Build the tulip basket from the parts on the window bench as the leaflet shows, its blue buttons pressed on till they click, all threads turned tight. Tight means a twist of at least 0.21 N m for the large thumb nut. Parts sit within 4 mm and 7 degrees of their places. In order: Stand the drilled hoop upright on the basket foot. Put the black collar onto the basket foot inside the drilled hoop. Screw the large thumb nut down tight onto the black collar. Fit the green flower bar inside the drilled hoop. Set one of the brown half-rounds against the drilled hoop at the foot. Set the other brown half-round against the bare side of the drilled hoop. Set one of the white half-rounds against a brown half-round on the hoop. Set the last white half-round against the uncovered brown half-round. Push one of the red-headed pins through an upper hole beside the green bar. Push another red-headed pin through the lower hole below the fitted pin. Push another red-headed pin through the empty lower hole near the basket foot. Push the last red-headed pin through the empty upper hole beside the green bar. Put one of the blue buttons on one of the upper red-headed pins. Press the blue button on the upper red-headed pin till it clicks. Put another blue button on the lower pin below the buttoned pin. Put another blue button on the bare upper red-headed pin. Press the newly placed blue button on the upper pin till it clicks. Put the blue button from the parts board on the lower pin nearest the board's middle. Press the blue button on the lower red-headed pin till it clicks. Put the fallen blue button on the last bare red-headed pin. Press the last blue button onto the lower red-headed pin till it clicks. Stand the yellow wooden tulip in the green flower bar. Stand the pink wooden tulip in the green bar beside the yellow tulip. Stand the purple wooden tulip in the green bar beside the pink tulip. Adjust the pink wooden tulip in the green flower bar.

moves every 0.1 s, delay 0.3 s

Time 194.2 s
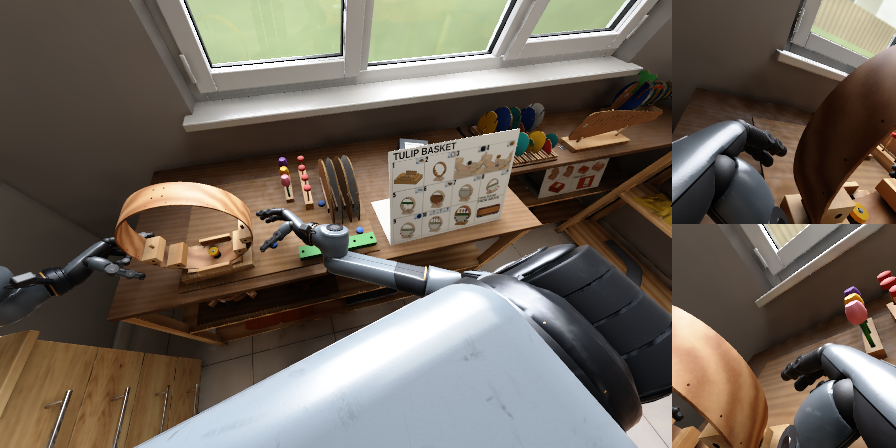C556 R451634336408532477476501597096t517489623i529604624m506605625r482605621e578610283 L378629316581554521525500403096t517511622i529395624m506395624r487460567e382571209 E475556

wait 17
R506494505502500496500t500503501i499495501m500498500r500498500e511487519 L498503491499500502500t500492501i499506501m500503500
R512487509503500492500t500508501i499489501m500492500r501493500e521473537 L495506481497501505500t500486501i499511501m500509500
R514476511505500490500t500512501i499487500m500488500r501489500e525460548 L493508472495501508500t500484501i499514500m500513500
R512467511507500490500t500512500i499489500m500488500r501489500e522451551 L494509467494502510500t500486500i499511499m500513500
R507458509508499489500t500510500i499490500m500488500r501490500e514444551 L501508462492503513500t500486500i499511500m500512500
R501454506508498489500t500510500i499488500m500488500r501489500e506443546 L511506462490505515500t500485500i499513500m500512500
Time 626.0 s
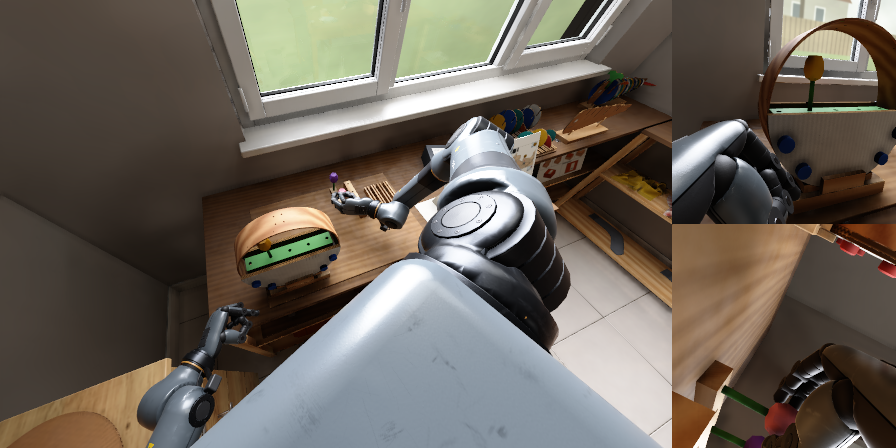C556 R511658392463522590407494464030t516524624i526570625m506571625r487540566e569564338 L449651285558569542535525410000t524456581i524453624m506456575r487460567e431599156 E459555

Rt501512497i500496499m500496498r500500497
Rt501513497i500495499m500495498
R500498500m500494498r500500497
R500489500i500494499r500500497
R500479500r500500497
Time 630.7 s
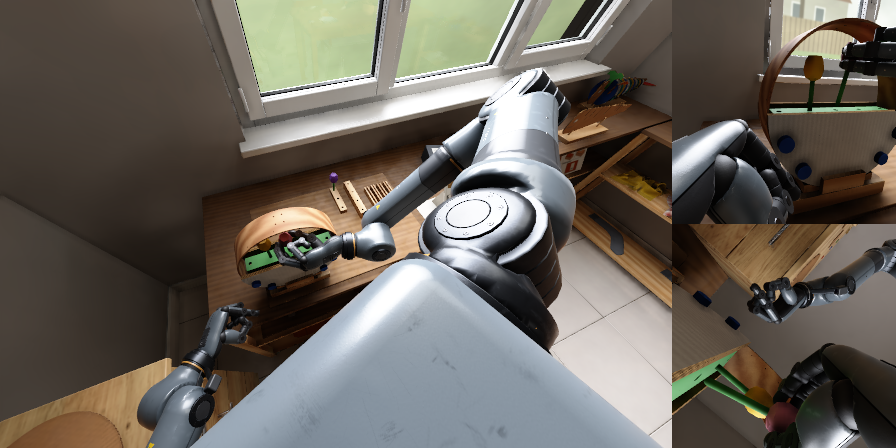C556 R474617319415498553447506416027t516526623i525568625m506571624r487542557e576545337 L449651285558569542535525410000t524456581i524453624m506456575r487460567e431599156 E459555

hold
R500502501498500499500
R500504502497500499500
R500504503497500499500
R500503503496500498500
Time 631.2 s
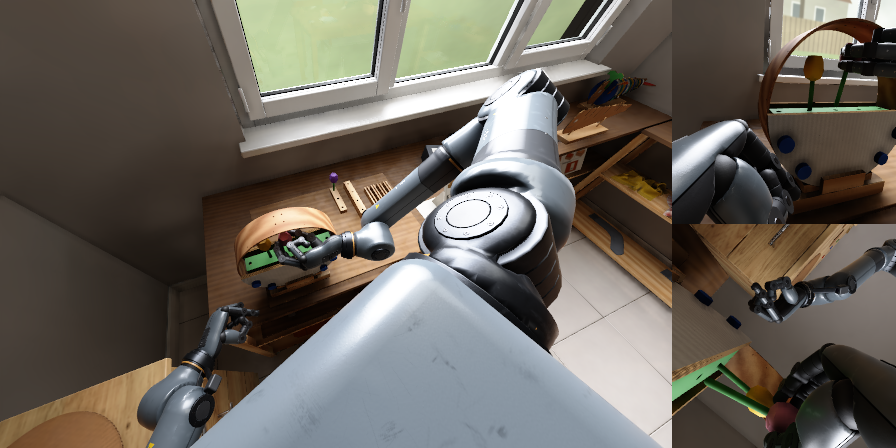C556 R474617319416499554447505416027t516526623i525568625m506571624r487542557e576545337 L449651285558569542535525410000t524456581i524453624m506456575r487460567e431599156 E459555

hold
R500501500
Re496500502
hold
hold
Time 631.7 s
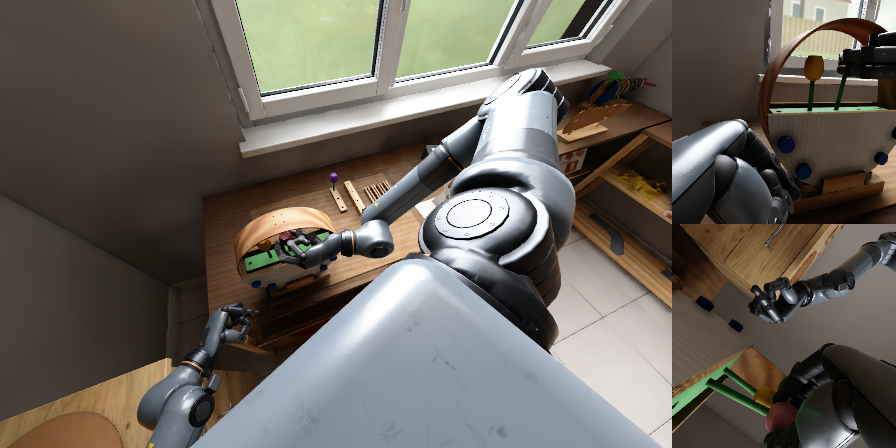C556 R474619320416503554447502416027t517526623i525568625m506571624r487542557e576545337 L449651285558569542535525410000t524456581i524453624m506456575r487460567e431599156 E459555

R500500500
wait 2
R499500502497500499500t501508498m500496499r500501499
R498501504495500499500t500506499i500496499m500497500
R498502504494500498500t500505499
R498503504494500498500t500505499i500497499r500500501
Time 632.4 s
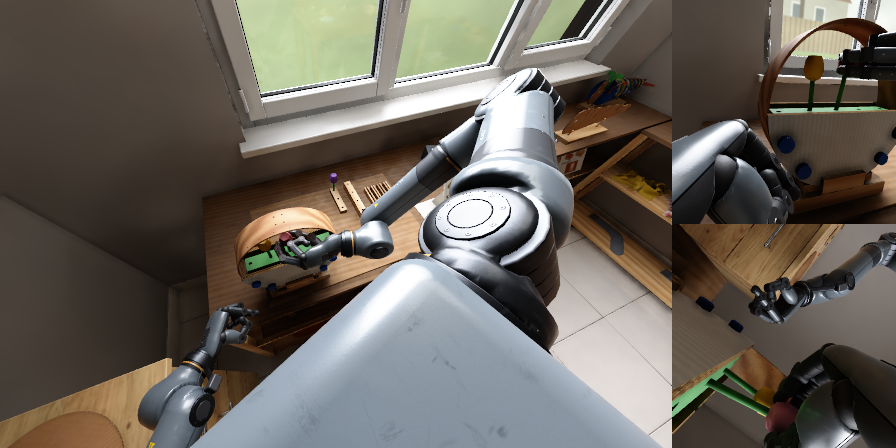C556 R474619320416504553447502416027t516526623i525568625m506571624r487542557e575545338 L449651285558569542535525410000t524456581i524453624m506456575r487460567e431600157 E459555

R498503504494500498500t501504499i500498499m500498499r500499502
R499503504494500498500r500499503
R499503503496500498500
R499503502498500499500t500504500i500498500r500499502
hold
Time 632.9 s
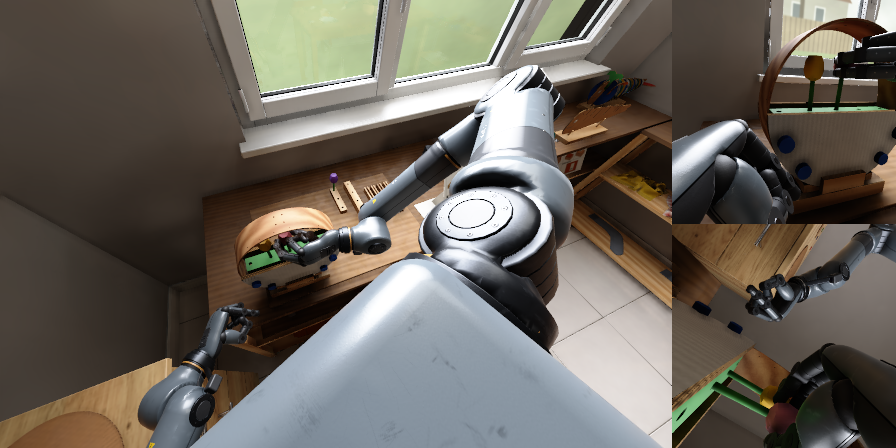C556 R472621323416512553446494416028t516525623i525568624m506571625r487542558e574544338 L449651285558569542535525410000t524456581i524453624m506456575r487460567e431600157 E459555

R500501500r500500502
hold
Rm500499500r500500501
hold
hold
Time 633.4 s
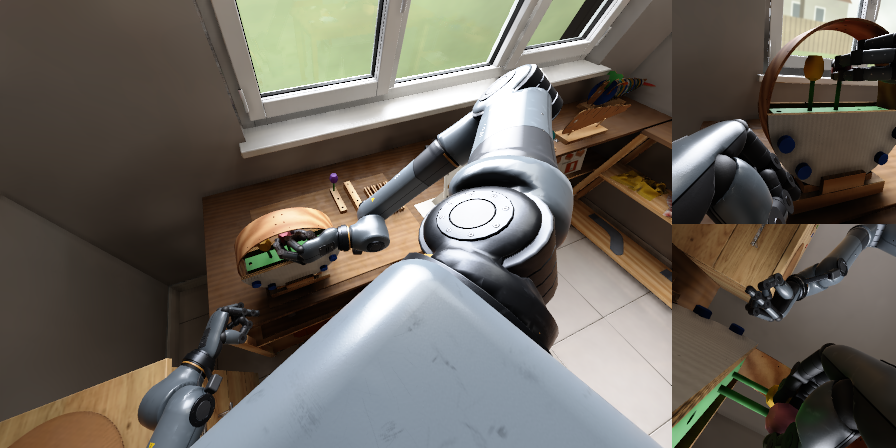C556 R472622324416515552446492416028t516525624i525568625m506571624r487541561e574544338 L449651285558569542535525410000t524456581i524453624m506456575r487460567e431600157 E459555

hold
R501501499
R501501500500500501500
hold
R500500500
hold
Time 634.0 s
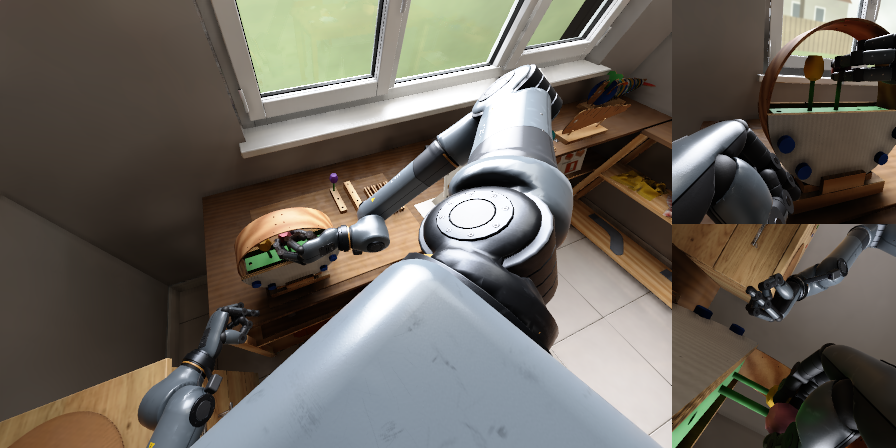C556 R472623323416515552446492416028t516525624i525568625m506571625r487541561e574544338 L449651285558569542535525410000t524456581i524453624m506456575r487460567e431600157 E459555

hold
Rt500502500i500499500m500499500
Rt501500500i500500501m500499500
Rt500499500i500501500m500501500
Rt500498500i500502500m500502500
Rt500498500i500503500m500503500
Rt500498500i500503500
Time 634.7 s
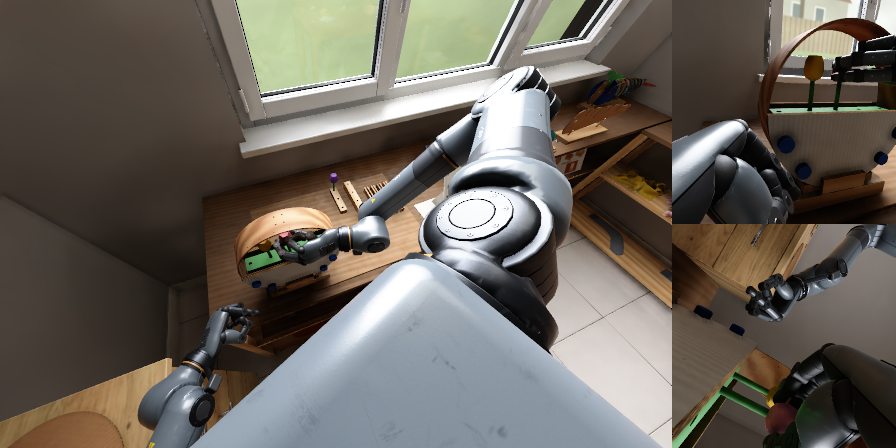C556 R472623323416514552446492416030t517524624i526569625m506571625r487541561e574545338 L449651285558569542535525410000t524456581i524453624m506456575r487460567e431600157 E459555

Rt500498500m500500499r500499502
Rm500498500r500499504
hold
Rm500499500r500500503
hold
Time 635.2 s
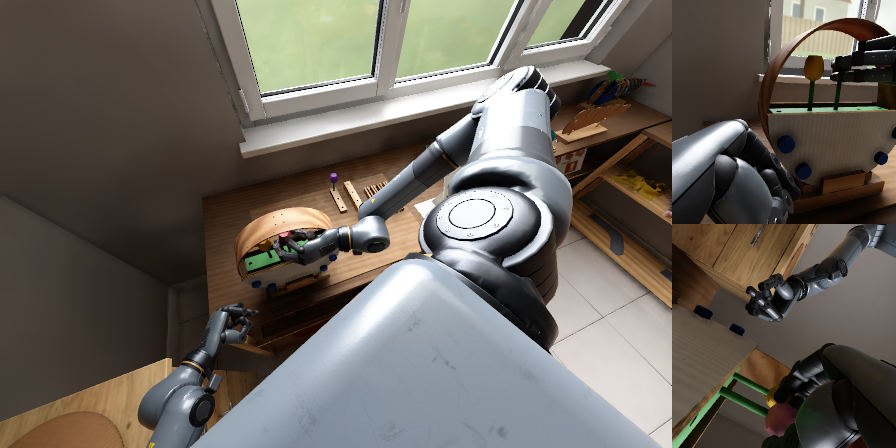C556 R472623323416514552446492416035t516521624i526572625m506573624r487540563e574545338 L449651285558569542535525410000t524456581i524453624m506456575r487460567e431600157 E459555

hold
hold
hold
hold
hold
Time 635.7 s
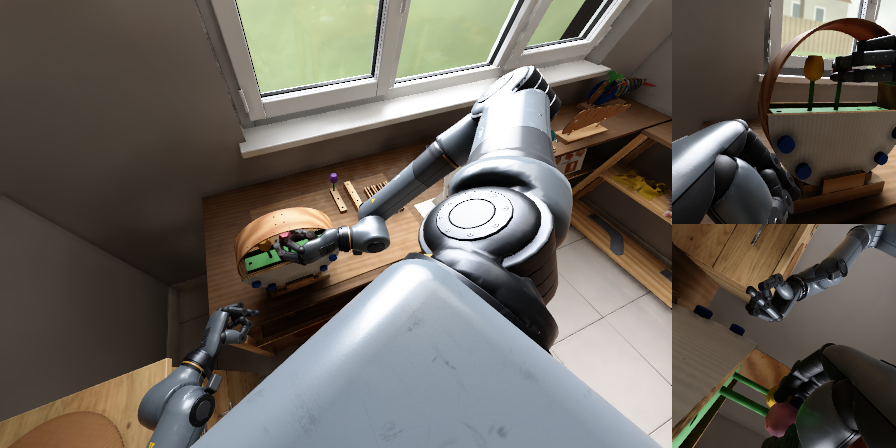C556 R472623324416514552446492416035t516521624i526573625m506572624r487540566e574545338 L449651285558569542535525410000t524456581i524453624m506456575r487460567e431600157 E459555

Rt501498499i500503499m500503500
hold
Ri500502500
Rt500499500
R502500498
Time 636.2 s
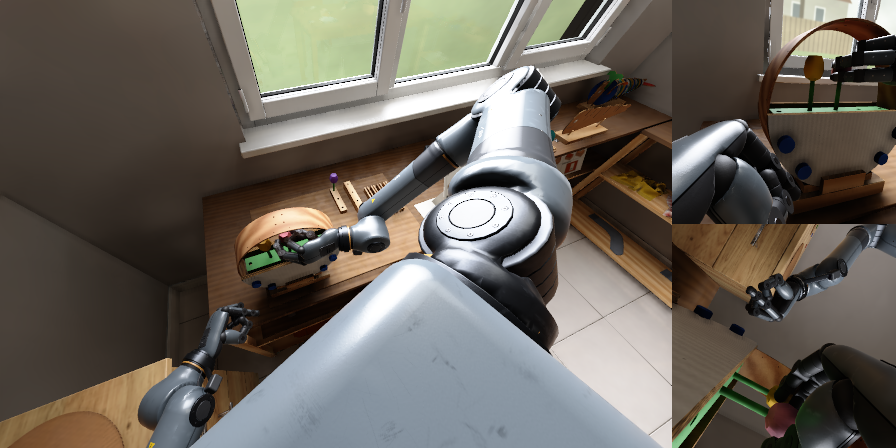C556 R473623323416514552446492416038t517520623i526574624m506574624r487540566e574545338 L449651285558569542535525410000t524456581i524453624m506456575r487460567e431600157 E459555

R507500494
R512500489
R516500486
R520500483
R527501478
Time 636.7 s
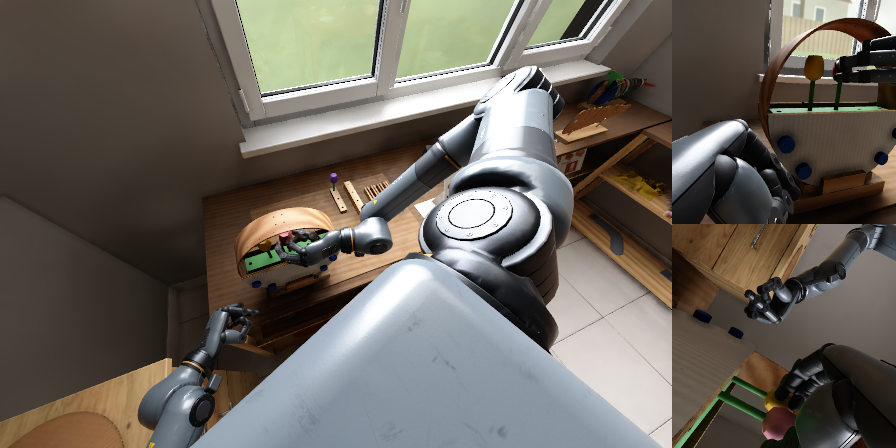C556 R475623321416515552446492416040t517519623i526575625m506575624r487540566e576544337 L449651285558569542535525410000t524456581i524453624m506456575r487460567e431599156 E459555

R536501476
R548501481501501501500
R556501492502503501500
R558502509502504501500
R554504525502505501500
